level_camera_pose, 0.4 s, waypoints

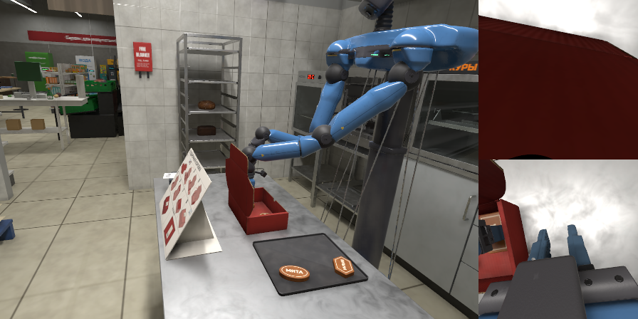R 23 476 1304, -46 87 -15, -30 0 95, 28. L 43 560 1149, -6 100 -2, -30 0 95, 57. Base. Camera 1398, 1 30 95, 100 -4 0
R506619576454587485470500595028 L511640537494600498470500595057 B500500500

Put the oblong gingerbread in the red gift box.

R506619576454588485470500595028 L511643537493600498470500595073
